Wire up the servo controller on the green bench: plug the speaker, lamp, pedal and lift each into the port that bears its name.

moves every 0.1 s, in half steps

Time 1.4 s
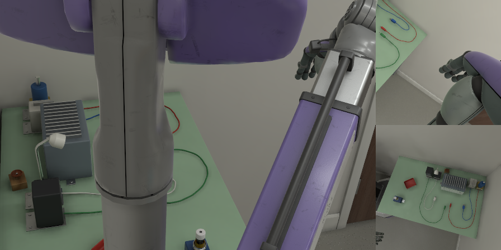C534 R574640494500600500474500596093t515490622i521603619m504605623r487605619l472601598e575603449

hold
Rm500499500
Ri498500500m500485501r500493502l500498501
Ri496500500m500461494r500464501l501481507
Ri495500500m501443477r501442485l504457503
Rm502450466r503441464l509440481
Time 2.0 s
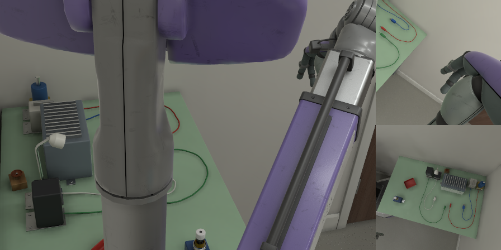C534 R574640494500600500474500596074t515490622i517603619m505554610r487556614l474569605e575603449

Rm502472471r504464462l509453467
Rm501490485r503485473
Rm501497494l502496488
Rr500499495l501499498
Rl501499498 B499498503
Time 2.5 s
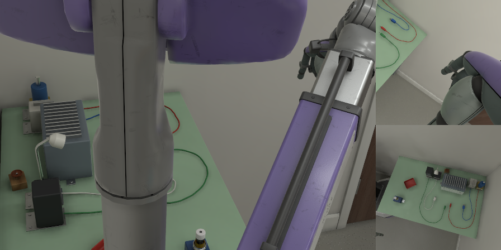C534 R574640494500600500473500596065t515490622i516603619m507536587r491532580l481533574e575603449

Rr500500498 B496492510
Rl501500498 B491484520
B486475530
Rl501500499 B482468539
B480461547
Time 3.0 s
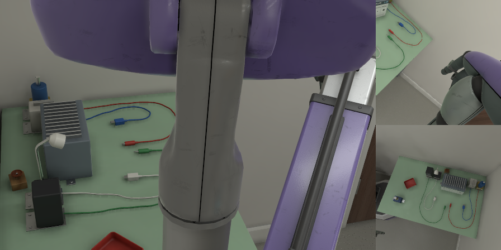C534 R572640495500600500464500593065t515490622i516603619m507536587r491532578l481532571e578603450

R503500499 B477455555
B475450561
B473446566
B472443569
B471442570
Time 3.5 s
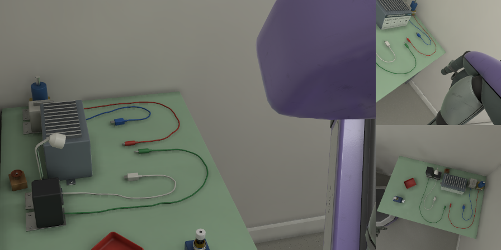C534 R568640496500600500443500582065t515490622i516603619m507536587r491532578l481532571e584603453

B471441571
B472443569
B473446566
B475450562
B477454556
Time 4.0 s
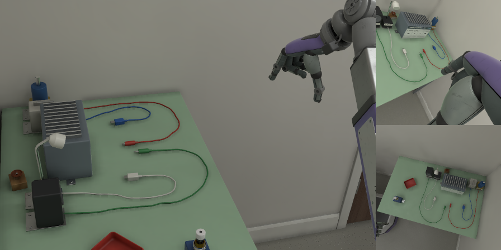C534 R564640496500600500425500566065t515490622i516603619m507536587r491532578l481532571e589603458

B480461548
B483468539
B487475530
R497498498 B491483521
B495492510
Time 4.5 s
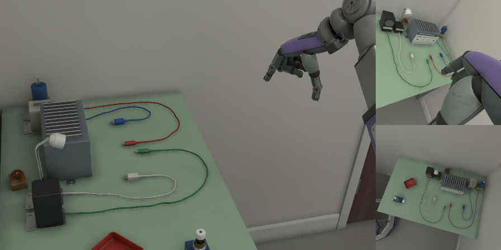C534 R563640496500600500418500557065t515490622i516603619m507536587r491532578l481532571e592603462

B498494507
B498488513
B496477525
B494464538
B493455548
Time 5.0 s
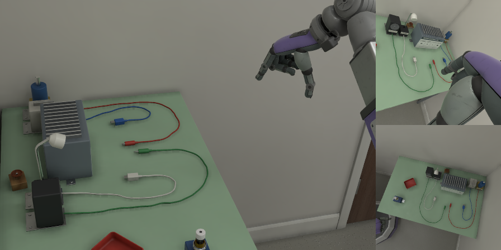C534 R558640498500600500413500550065t515490622i516603619m507536587r491532578l481532571e591603466

B493446558
B492441564
B492436568
B492434570
B492434570
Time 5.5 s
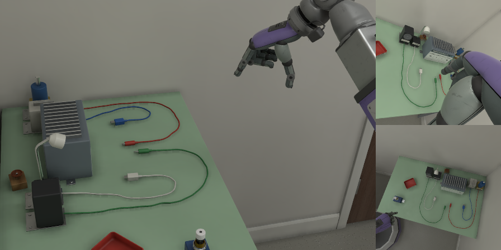C534 R548640504500600500404500527065t515490622i516603619m507536587r491532578l481532571e587603480

B492438567
B492444561
B493450554
B494459544
B496470533
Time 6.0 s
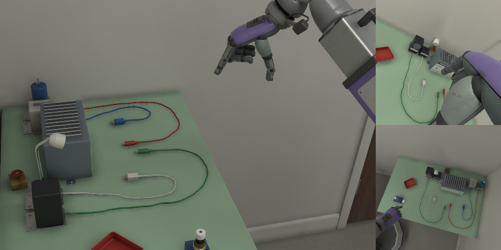C534 R538640507500600500400500508065t515490622i516603619m507536587r491532578l481532571e580603492

B497481521
B499491510
B501490511
B503479523
B505464539
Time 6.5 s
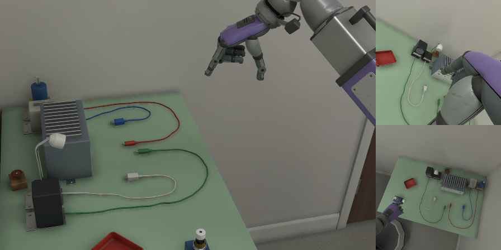C534 R532640506500600500400500501065t515490622i516603619m507536587r491532578l481532571e576603495

B508452553
B510444563
B511440567
B511440567
B511444563
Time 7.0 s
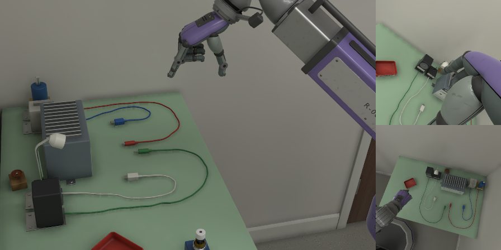C534 R510640505500600500403500478065t515490622i516603619m507536587r491532578l481532571e557603504

B509453554
B506464541
B503477526
hold
hold
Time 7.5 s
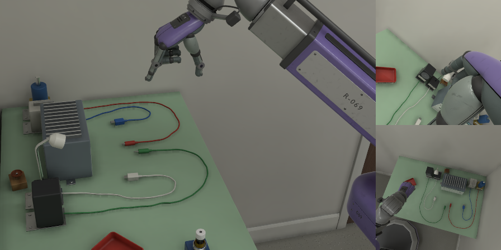C534 R501640503500600500405500468065t515490622i516603619m507536587r491532578l481532571e546603506

hold
hold
hold
hold
hold
R493510508497506501500t500501500
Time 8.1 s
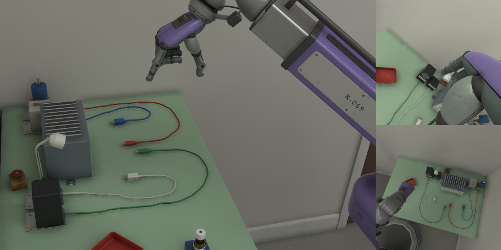C534 R501640503500600500405500468065t515490622i516603619m507536587r491532578l481532571e546603506

R485526517495514501500t500504500i500496501
R477546528491524504500t500508500i499493502
R472560537488530505500t500510500i499491502
R466570543485534505500t500510500i500493502
R464574546485538505500t500510495i500493500
